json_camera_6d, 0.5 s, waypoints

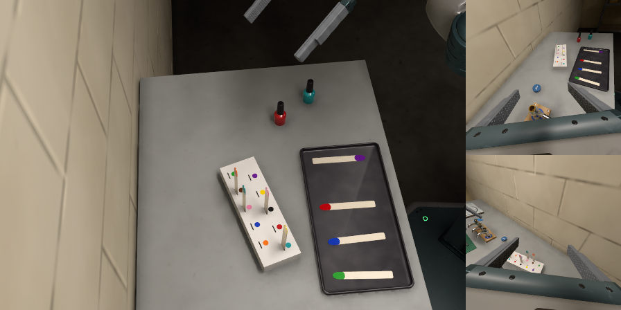R 79 -222 1034, -65 75 12, -63 -62 48, 128. L 171 347 880, -47 -18 87, 81 -49 34, 128. Camera 1144, -4 -54 -84
{"right": {"position": [0.079, -0.222, 1.034], "rotation": [-0.435, -0.232, -0.870, -0.627, -0.616, 0.477], "gripper": 0.128}, "left": {"position": [0.171, 0.347, 0.880], "rotation": [-0.361, -0.856, -0.370, 0.807, -0.486, 0.336], "gripper": 0.128}}

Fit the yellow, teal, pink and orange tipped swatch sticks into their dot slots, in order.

{"right": {"position": [0.065, -0.200, 1.028], "rotation": [-0.463, -0.216, -0.860, -0.612, -0.624, 0.486], "gripper": 0.106}, "left": {"position": [0.171, 0.347, 0.880], "rotation": [-0.361, -0.856, -0.370, 0.807, -0.486, 0.336], "gripper": 0.128}}
